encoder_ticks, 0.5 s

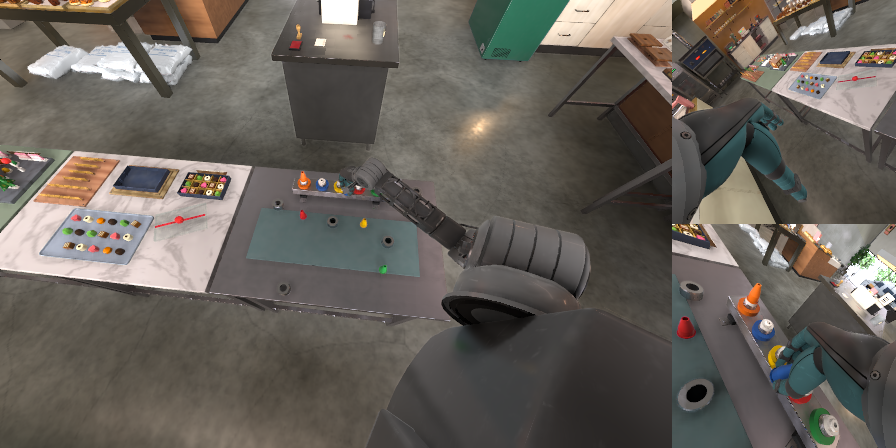R joints -17 29 22 108 18 -66 26, 423 -537 107, 0 0 -100, 83 -56 0, 18, tips 15 28 125, 24 61 125, 6 61 125, -10 42 56. L joints 50 50 -26 114 51 -98 35, 553 292 437, 0 0 -100, -100 0 0, 96, tips 15 12 123, 21 -106 124, 4 -106 125, -13 -107 122. Torso joints 497. Base. Head -60 62. Camera 193 -56 819, 24 -41 -88, -86 -50 0
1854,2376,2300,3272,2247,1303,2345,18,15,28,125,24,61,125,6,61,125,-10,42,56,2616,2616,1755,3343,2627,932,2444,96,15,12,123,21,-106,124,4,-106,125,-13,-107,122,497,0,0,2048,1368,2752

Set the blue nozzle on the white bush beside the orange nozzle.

2091,2417,2170,3074,2226,1299,2342,3,16,41,121,23,55,124,6,54,123,-10,42,56,2616,2616,1755,3343,2628,932,2444,96,15,12,123,21,-106,124,4,-106,125,-12,-107,122,497,0,0,2048,1369,2752
